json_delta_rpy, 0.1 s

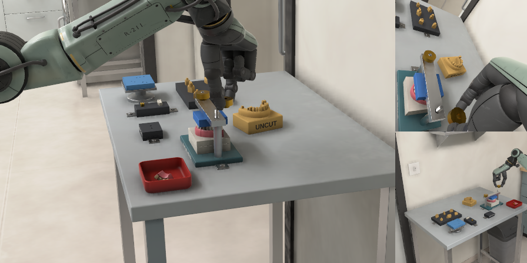R 747 -65 139, 1 0 -100, 76 65 1, 11, tips 20 34 148, 21 76 150, 9 54 77, -13 51 68. Camera 297 -1141 495, 32 88 -34, 93 -36 -4

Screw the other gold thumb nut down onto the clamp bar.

{"arm": {"position": {"x": -2.5, "y": 6.7, "z": 1.2}, "rotation": {"roll": 0.2, "pitch": -0.1, "yaw": 3.5}, "grip": 0.00, "thumb": {"thumb_x": 0.8, "thumb_y": 1.0, "thumb_z": -0.6}}}
